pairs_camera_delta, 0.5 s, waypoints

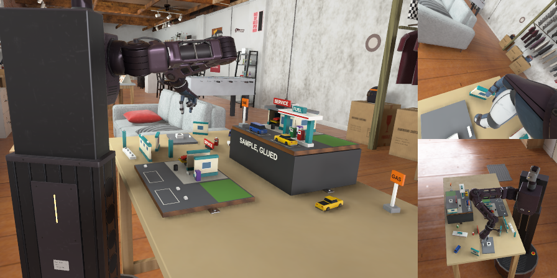R -101 -128 1363, -3 97 25, 60 -18 78, 26, tips 13 13 104, 12 66 105, 5 36 62, -8 34 55, -18 33 50. Base. Camera 1187, 3 -97 -25

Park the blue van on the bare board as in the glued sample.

position x=+112 y=-3 z=+24 rotation rx=-0.9 ry=+34.3 rz=+8.9 thumb thumb_x=+0 thumb_y=-1 thumb_z=+0 index index_x=+0 index_y=+1 index_z=+0 middle middle_x=+0 middle_y=+0 middle_z=-1 ring ring_x=+0 ring_y=+0 ring_z=+0 little little_x=+0 little_y=+0 little_z=+0 | base forward=+0 left=+0 turn_left=+0.0
